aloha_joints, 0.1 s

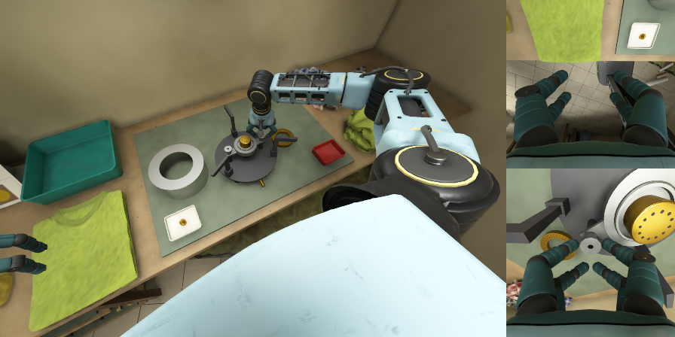R joints 68 62 -84 98 67 -78 -13, 495 -338 129, 12 -14 -98, 61 79 -4, 30, tips 19 -24 130, 19 23 131, -19 10 127, -19 -10 127. L joints 98 84 -84 132 -79 98 -47, 346 294 313, 0 -3 -100, -11 -99 2, 62, tips 19 39 131, 19 -39 131, -19 -39 131, -19 39 131. Torso joints 780. Base. Head -34 59. Camera 109 -37 665, 43 -29 -86, -56 -83 0
[1.707, 1.467, -1.468, 2.304, -1.384, 1.718, -0.829, 0.55, 0.019, 0.039, 0.131, 0.019, -0.039, 0.131, -0.019, -0.039, 0.131, -0.019, 0.039, 0.131, 1.182, 1.081, -1.459, 1.718, 1.162, -1.360, -0.228, 0.27, 0.019, -0.024, 0.130, 0.019, 0.023, 0.131, -0.019, 0.010, 0.127, -0.019, -0.010, 0.127, 0.780, 0.000, 0.000, 0.000, -0.591, 1.030]

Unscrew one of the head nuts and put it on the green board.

[1.707, 1.468, -1.468, 2.304, -1.384, 1.717, -0.829, 0.56, 0.019, 0.039, 0.131, 0.019, -0.038, 0.131, -0.019, -0.038, 0.131, -0.019, 0.039, 0.131, 1.165, 0.989, -1.417, 1.626, 1.158, -1.547, 0.408, 0.28, 0.019, -0.023, 0.130, 0.019, 0.023, 0.131, -0.019, 0.020, 0.130, -0.019, -0.020, 0.130, 0.780, 0.000, 0.000, 0.000, -0.591, 1.029]
